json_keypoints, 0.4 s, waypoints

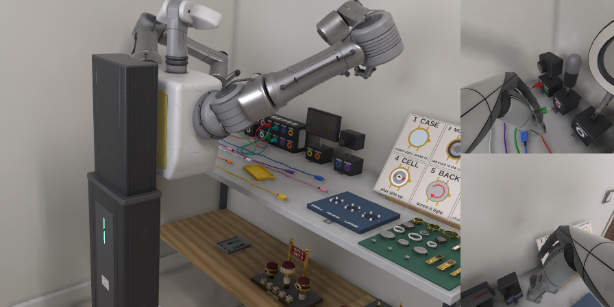R 644 -176 396, 41 41 -81, 71 -70 0, 22, tips 15 24 122, 17 77 124, 7 47 80, -11 44 71. L 661 508 130, 46 -11 -88, -18 -98 3, 0, tips 18 -41 122, 19 -61 123, 7 -49 68, -11 -46 60. Base. Camera -720 -1198 655, 60 73 -32, 78 -62 6
{"right": {"points": [595.4, -226.0, 493.8, 629.4, -161.6, 396.1, 659.3, -190.9, 396.2], "thumb": [15.3, 24.1, 122.1], "index": [17.1, 77.4, 123.6], "middle": [6.9, 46.9, 80.0], "ring": [-10.8, 43.6, 70.8]}, "left": {"points": [605.7, 521.6, 235.5, 659.5, 498.5, 130.3, 663.1, 518.2, 129.7], "thumb": [18.1, -41.2, 122.2], "index": [19.4, -60.9, 123.0], "middle": [7.0, -48.9, 68.1], "ring": [-10.9, -46.3, 60.4]}, "base": [0.0, 0.0, 0.000]}

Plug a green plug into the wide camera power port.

{"right": {"points": [595.7, -225.9, 493.6, 629.5, -161.4, 396.0, 659.7, -190.9, 396.0], "thumb": [15.4, 23.4, 122.1], "middle": [6.2, 47.4, 79.3], "ring": [-10.8, 43.6, 70.9]}, "left": {"points": [617.4, 618.2, 165.5, 672.7, 607.5, 59.1, 672.8, 627.5, 59.0], "thumb": [22.0, -74.2, 101.9], "index": [26.4, -29.3, 98.8], "middle": [7.0, -49.0, 68.0], "ring": [-10.9, -46.5, 61.1]}, "base": [0.2, 0.0, 0.000]}
